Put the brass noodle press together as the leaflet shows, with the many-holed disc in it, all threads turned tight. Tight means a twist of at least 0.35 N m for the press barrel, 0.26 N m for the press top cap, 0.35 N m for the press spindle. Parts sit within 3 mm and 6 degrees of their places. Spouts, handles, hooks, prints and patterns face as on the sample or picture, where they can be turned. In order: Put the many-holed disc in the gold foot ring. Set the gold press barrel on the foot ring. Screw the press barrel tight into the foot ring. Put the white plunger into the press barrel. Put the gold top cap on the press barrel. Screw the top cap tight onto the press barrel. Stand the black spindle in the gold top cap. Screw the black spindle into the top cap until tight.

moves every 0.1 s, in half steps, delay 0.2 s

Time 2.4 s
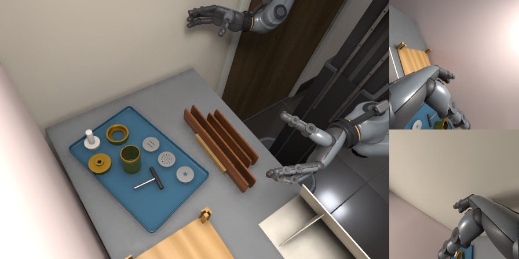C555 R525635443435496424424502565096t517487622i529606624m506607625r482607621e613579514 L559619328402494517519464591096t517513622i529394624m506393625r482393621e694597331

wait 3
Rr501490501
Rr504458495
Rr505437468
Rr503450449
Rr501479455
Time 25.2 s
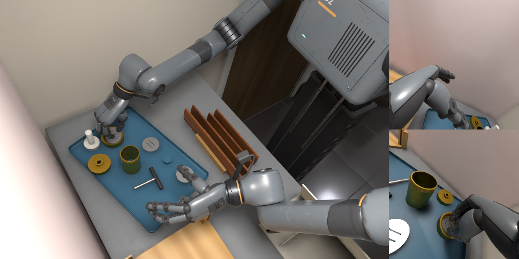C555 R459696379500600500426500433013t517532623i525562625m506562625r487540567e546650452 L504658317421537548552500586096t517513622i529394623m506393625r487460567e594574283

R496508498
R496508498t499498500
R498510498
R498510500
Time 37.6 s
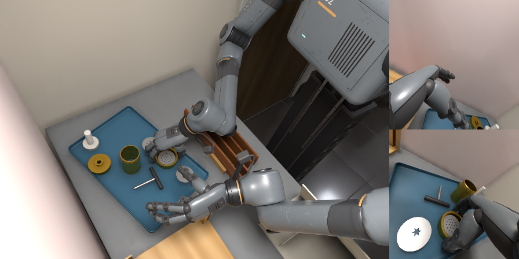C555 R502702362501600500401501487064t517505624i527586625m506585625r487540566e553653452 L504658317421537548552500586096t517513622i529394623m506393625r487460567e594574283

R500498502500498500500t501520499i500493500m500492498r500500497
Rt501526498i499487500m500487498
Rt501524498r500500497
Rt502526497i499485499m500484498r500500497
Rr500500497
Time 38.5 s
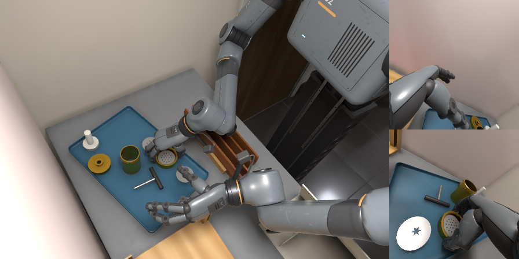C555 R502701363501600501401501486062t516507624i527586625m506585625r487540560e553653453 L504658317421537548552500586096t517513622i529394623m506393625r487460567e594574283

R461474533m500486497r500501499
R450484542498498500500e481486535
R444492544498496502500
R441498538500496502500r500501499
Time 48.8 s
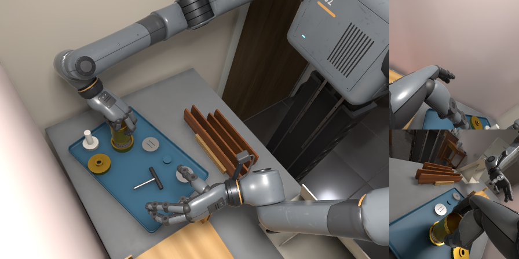C555 R466680375500600499589500455048t516514624i526578625m506578625r486543556e514617430 L504658317421537548552500586096t517513622i529394623m506393625r487460567e594574283

R500506500
R502506500
R502508500
R500508500
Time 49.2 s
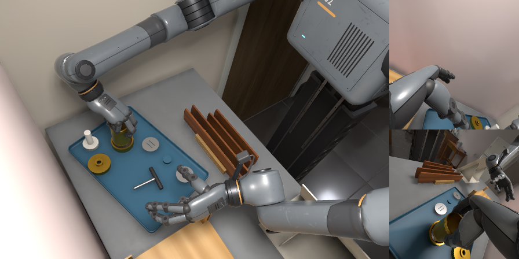C555 R466682374500600499589500455048t516514624i526578625m506578625r486543556e514617428 L504658317421537548552500586096t517513622i529394623m506393625r487460567e594574283

R500506500
R500506500
R500506500
R500506500
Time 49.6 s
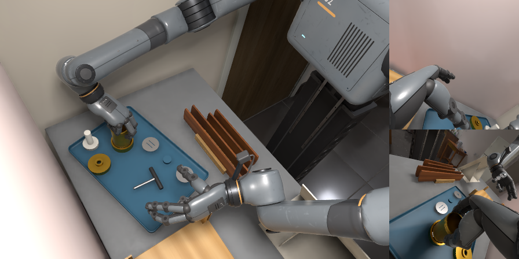C555 R466684374500600499589500454048t516514624i526578625m506578625r486543556e515617427 L504658317421537548552500586096t517513622i529394623m506393625r487460567e594574283

R502504500
hold
hold
R504500494
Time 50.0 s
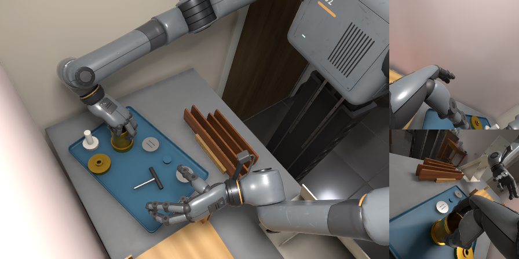C555 R466686374500600499589500455048t516513624i526578625m506577625r486543556e515616426 L504658317421537548552500586096t517513622i529394623m506393625r487460567e594574283

R509498486
R517498473500498500500
R521496463
R524496459500498500500
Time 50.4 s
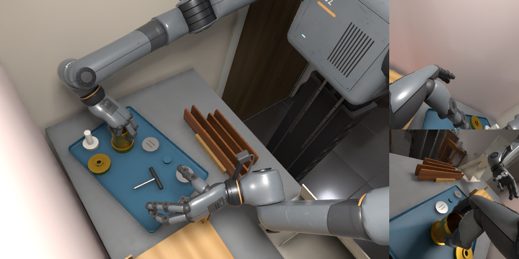C555 R467685373500600499589500455048t517513624i526578625m506577625r486543556e515617426 L504658317421537548552500586096t517513622i529394623m506393625r487460567e594574283

R524496457
R524496457500498500500
R521498463
R517498473
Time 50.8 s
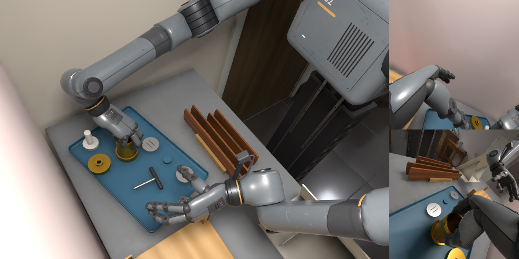C555 R472685363500600500590500456048t517513624i526578625m506577625r486543556e517617421 L504658317421537548552500586096t517513622i529394623m506393625r487460567e594574283

R511496482
R504496490500498500500
hold
R500498500500500500500
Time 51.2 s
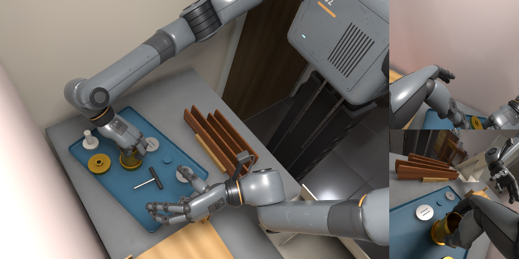C555 R475685358500600500590500456048t517513624i526578625m506577625r486543556e518617418 L504658317421537548552500586096t517513622i529394623m506393625r487460567e594574283

hold
R502498502500506500500
R502502500500530500500
R500506500500560502500
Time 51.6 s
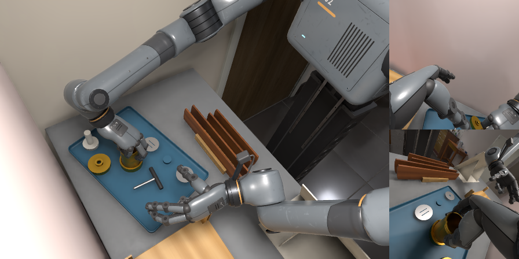C555 R475685357500600500590500457048t517513624i526578625m506577625r486543556e518616417 L504658317421537548552500586096t517513622i529394623m506393625r487460567e594574283

R500510502500584502500
R500510504500598500500
R498508504500602500500
R498508504500602500500
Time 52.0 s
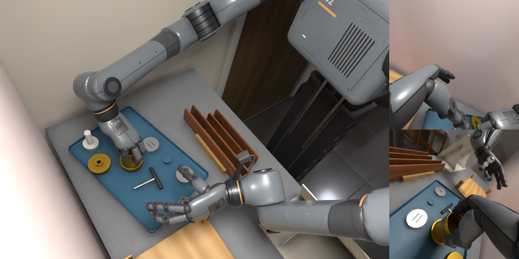C555 R475685357499600500559501419048t516513624i526578625m506577624r486543556e523631437 L504658317421537548552500586096t517513622i529394623m506393625r487460567e594574283

R500508504500604500500
R498508506500604500500
R498508504500604502500
R498508504500604502500
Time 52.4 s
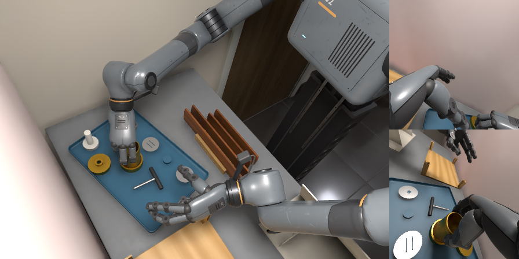C555 R475685358500600500486500401048t516513624i526578625m506577624r486543556e535644449 L504658317421537548552500586096t517513622i529394623m506393625r487460567e594574283

R500508502502602500500
R500508502502600500500
R500508502502584502500
R500508502502564502500
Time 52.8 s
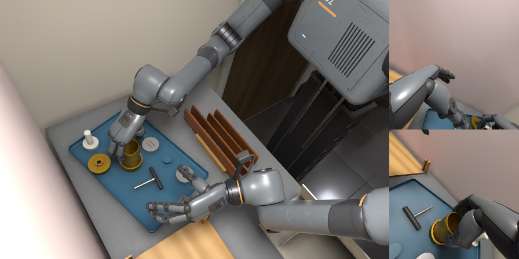C555 R474686358501600500421500439048t517513624i526578625m506577624r486543556e549652441 L504658317421537548552500586096t517513622i529394623m506393625r487460567e594574283

R500508502502536502500
hold
hold
R500508502502500498500t502521497i500491499m500489497
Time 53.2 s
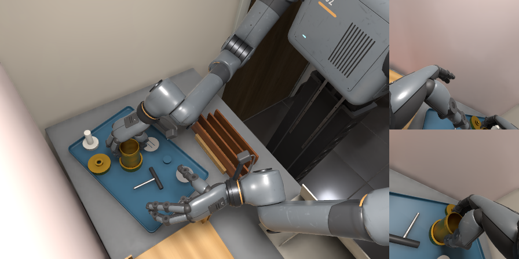C555 R474686358499600500403499474048t516513624i526578625m506577624r486543556e553653435 L504658317421537548552500586096t517513622i529394623m506393625r487460567e594574283

R500508502502498498500t500507500i500497500m500496500e488496510
Rt500499500i500501500m500501500e483494515
R500508502502496498500t500499500i500501500e483494517
R502508502502484498500t500499500i500502500m500502500e479494527
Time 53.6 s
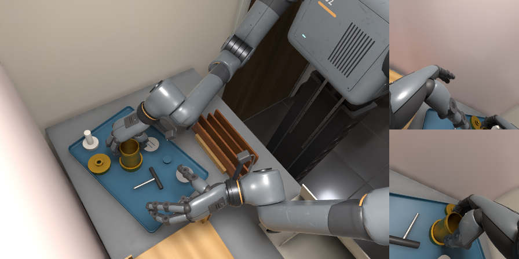C555 R474686358500600500403500474049t517513624i526578625m506577625r486543556e552652436 L504658317421537548552500586096t517513622i529394623m506393625r487460567e594574283

R502506502500466500500t500498500i500502500m500502500e479494537
R502502500500434498500t500495500i501505500m500506500r500499502
R502500500500406498500t500493500i501508500m500510500r500499505
R500498500498394498500t500495500m500509500r500497506
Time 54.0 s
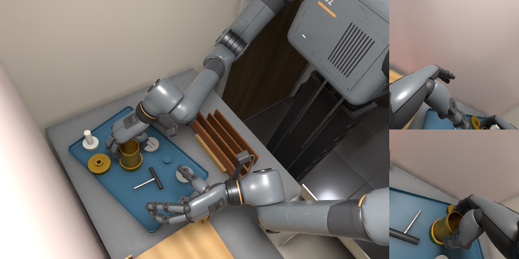C555 R474687359500600501408500461054t517510624i527581625m506580625r486543556e548651441 L504658317421537548552500586096t517513622i529394623m506393625r487460567e594574283

R500498500498392498500t500498500i500503500m500504500r500498506
R498496500498392498500r500499505
R500496498498392496500t500501500m500499500
R500494498498392496500r500500502
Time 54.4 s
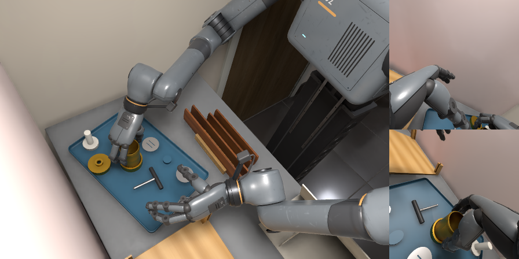C555 R475687358500600501468501405068t516504624i527588625m506590625r487540564e531640453 L504658317421537548552500586096t517513622i529394623m506393625r487460567e594574283

R500494498498392498500
R500494498500390498500r500500501
R500494496500394498500
R500494496500412498500
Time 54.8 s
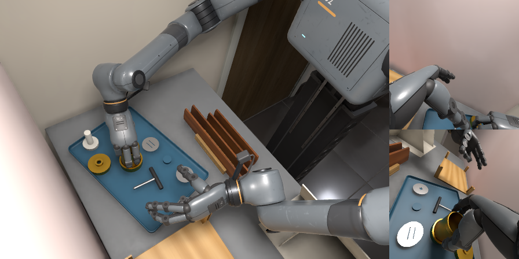C555 R475686358500600501538501407067t517505624i527588625m506589625r487540566e521630444 L504658317421537548552500586096t517513622i529394623m506393625r487460567e594574283

R502494498500434498500
R502496500500462498500
hold
hold
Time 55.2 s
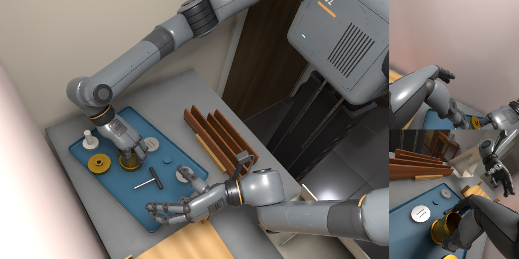C555 R475685357500600500588500453067t517505624i527588625m506589625r487540567e517615418 L504658317421537548552500586096t517513622i529394623m506393625r487460567e594574283

hold
hold
hold
hold
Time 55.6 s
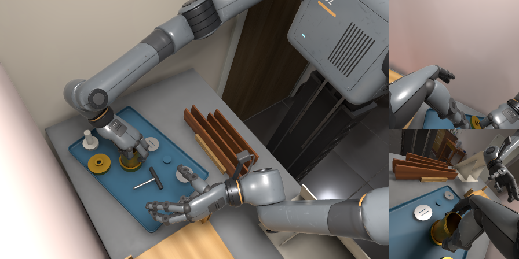C555 R475686357501600500589499455067t517505624i527588625m506589625r487540567e517614417 L504658317421537548552500586096t517513622i529394623m506393625r487460567e594574283

R502498500e504508498
Re506508498
hold
hold
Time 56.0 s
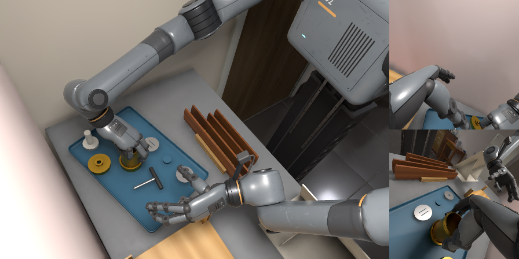C555 R475685357501600500589499455067t517505624i527588625m506589625r487540567e518615417 L504658317421537548552500586096t517513622i529394623m506393625r487460567e594574283

hold
Rt500504500i500495500m500495500
R498498500t500510500i499490500m500489500
R498498500500502502500t500511500i499488500m500488500
Rt500511500i499489500m500489500
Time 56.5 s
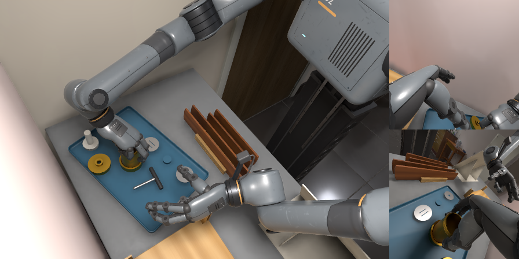C555 R475685357501600500589500455062t517507624i527585625m506586625r487540567e518615417 L504658317421537548552500586096t517513622i529394623m506393625r487460567e594574283

Rt500497500i500501500m500495500
R500504500500502500500t501507500i500497500m500497499r500500499
R500508500500516500500t502518498i499491499m500493498r500500497
R498510500500540500500t502528495i499486498m500489497
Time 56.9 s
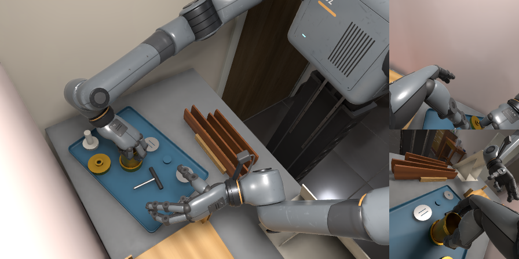C555 R475685357500600500589500454051t516510624i527580625m506577625r487540567e518616418 L504658317421537548552500586096t517513622i529394623m506393625r487460567e594574283

R500510502500564500500m500489497r500500497
R500510502500584500500t502528494i499485497m500487496r500500497
R502510502500594500500r500500497
R502510502500596502500m500487497r500500497
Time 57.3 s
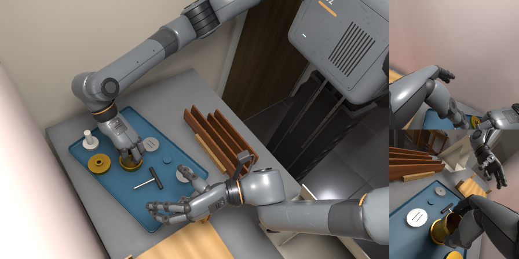C555 R475686357500600501561501420048t516513624i526578625m506576624r487540562e520627434 L504658317421537548552500586096t517513622i529394623m506393625r487460567e594574283

R502510502500596502500
R502510502500596500500i499486498m500488497r500501497
R502510502500596500500
R502510502500596500500
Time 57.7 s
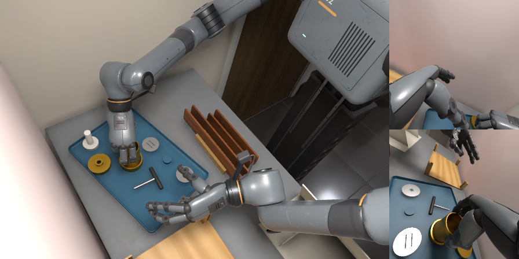C555 R474686358499600501502501400048t515512623i526577624m506576624r487540560e527636447 L504658317421537548552500586096t517513622i529394623m506393625r487460567e594574283

R502510502500596500500t504528495r500501499
R502510502500596502500
R502510500500588502500
R502510500500572500500
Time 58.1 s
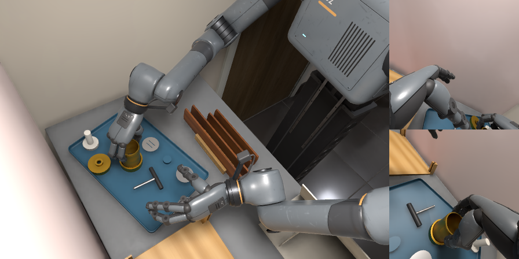C555 R474686358500600500436500423048t515513623i526578625m506576624r487542557e540646449 L504658317421537548552500586096t517513622i529394623m506393625r487460567e594574283

R502510500502548500500
R500510500502524500500
hold
hold
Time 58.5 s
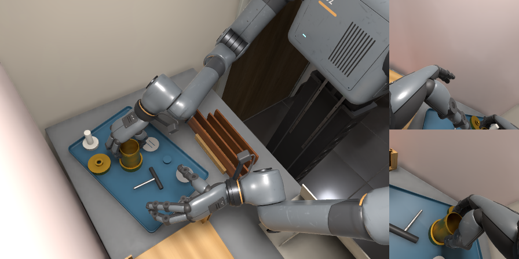C555 R474686358500600500408500461048t515512623i526578625m506576624r487542557e549651440 L504658317421537548552500586096t517513622i529394623m506393625r487460567e594574283

Rt504523497i499489499m500490498r500501499
R500508500500498500500t502509499i500496499m500496499r500501500
Rt500499500i500501500m500501500r500499500
R502508498500496498500i500501500m500501500r500499501
R502506498502484498500t500499500i500502500m500502500
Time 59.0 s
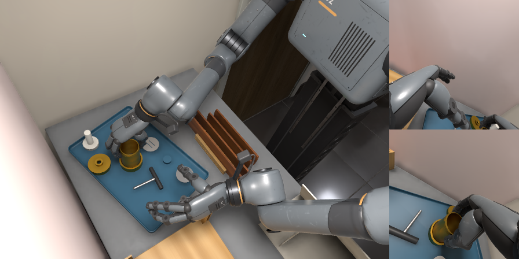C555 R474686359500600500408500460049t516512623i526578624m506576624r486543557e549651440 L504658317421537548552500586096t517513622i529394623m506393625r487460567e594574283

R502504500500468500500t500498500i500502500m500502500
R502502500500438500500t500496500i500505500m500506500r500500501
R502500500500412498500t500493500i501508500m500511500r500499504
R502496500500400498500t501496500r500499505
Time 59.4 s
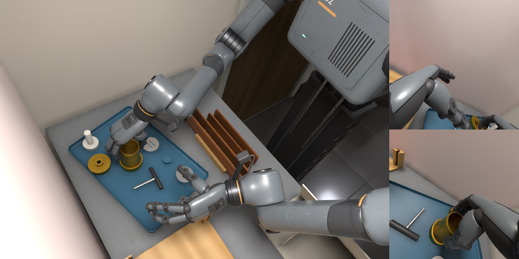C555 R474687358500600500414500449054t516509623i527580625m506579624r487542557e548651443 L504658317421537548552500586096t517513622i529394623m506393625r487460567e594574283

R502496500498398498500m500505500r500499506
R500496498498398498500t501501500m500501500r500500505
R500496498498398498500m500499500
R500494498500398498500r500500502e440446450
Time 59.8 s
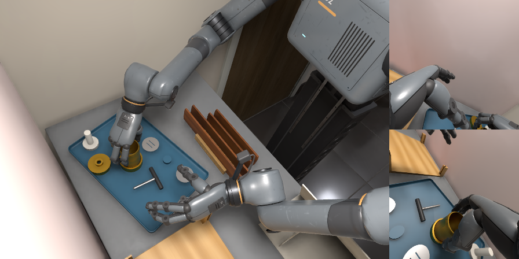C555 R475687358500600501477501403068t516504623i527588625m506589624r487540564e531640451 L504658317421537548552500586096t517513622i529394623m506393625r487460567e594574283

R502494498500398498500
R502494496500398496500
R502494496500400496500
R502494498500416498500
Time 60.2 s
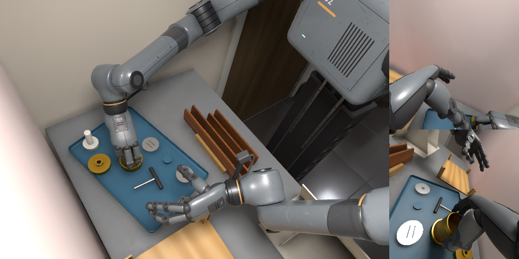C555 R475686358499600501542501409067t517505623i527588625m506588624r487540566e522631442 L504658317421537548552500586096t517513622i529394623m506393625r487460567e594574283

R502494500500438500500
R502494500502466500500
hold
R502500502500498500500
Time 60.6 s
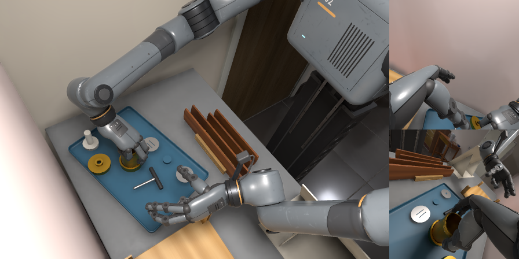C555 R475686357500600500587500451066t517505623i527588625m506588624r487540566e517618421 L504658317421537548552500586096t517513622i529394623m506393625r487460567e594574283

hold
hold
hold
R500500500
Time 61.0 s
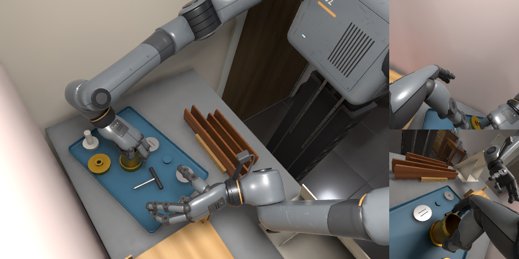C555 R476685357500600500590500455066t517505623i527588625m506588624r487540566e517616419 L504658317421537548552500586096t517513622i529394623m506393625r487460567e594574283

Rt500507500i499494500m500494500
R498500502t500512500i499488500m500489500
R498500500502502500500t500513500i499488500m500488500
Rt500501500i500501500m500501500
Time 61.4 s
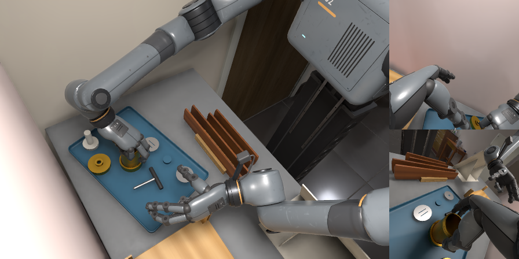C555 R476685357500600500589500455064t517507623i527587625m506587624r487540566e517616419 L504658317421537548552500586096t517513622i529394623m506393625r487460567e594574283

R500498498500502500500t501509500i500499500m500501500r500500499
R500502500t502519498i500494499m500495498r500500497
R502506500500516500500t502526496i499489499m500490498
R502510500500542500500t502523496m500491498r500500497
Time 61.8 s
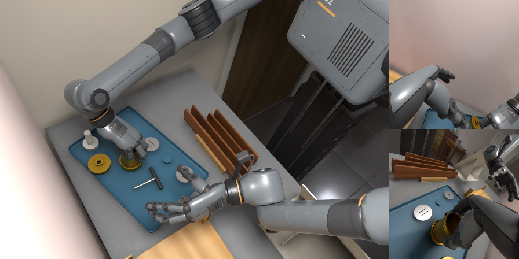C555 R475685357500600501589500454053t516512624i527580625m506581625r487540566e517616418 L504658317421537548552500586096t517513622i529394623m506393625r487460567e594574283

R500512502500568500500t502526495i499484498m500487498r500500497
R498510502500586500500r500500497
R498510502500594500500r500500497
R498512502500594502500t503527494m500488497r500500497
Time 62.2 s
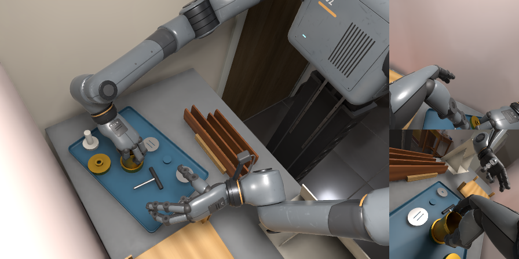C555 R475686357500600501572501431048t516515624i527580625m506579624r487540562e518623430 L504658317421537548552500586096t517513622i529394623m506393625r487460567e594574283

R498512504500596502500
R496510504500596502500r500501498
R496510504500596500500
R496510502500596500500
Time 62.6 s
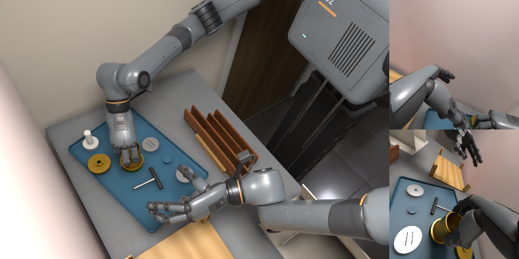C555 R475686357500600501510501401048t516514624i527579625m506578624r487540559e526635448 L504658317421537548552500586096t517513622i529394623m506393625r487460567e594574283

R496512502502594502500r500501499
R496512504502594502500
R496510504502586502500
R494510504502570502500
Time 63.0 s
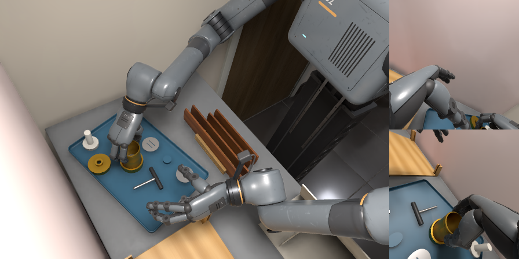C555 R475686358501600500443501418048t517514623i526579625m506578624r487542557e538645451 L504658317421537548552500586096t517513622i529394623m506393625r487460567e594574283

R494512504502546502500
R496510504502522500500
hold
hold
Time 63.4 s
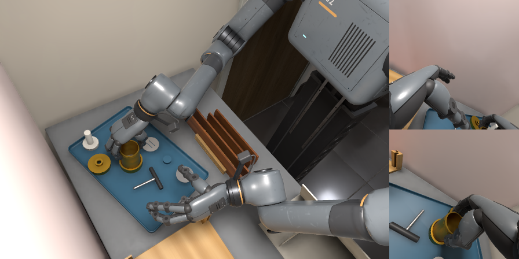C555 R474686358500600500409500458048t516514623i526579625m506577624r487542557e546650442 L504658317420537548552500586096t517513622i529394623m506393625r487460567e594574283

Rt502521497i499489499m500492499
R498508504502498502500t501507500i500496500m500497500
Rt500499500i500501500m500501500
R498510504500496500500t500499500i500501500
R498508504500486498500t500499500i500502500m500502500
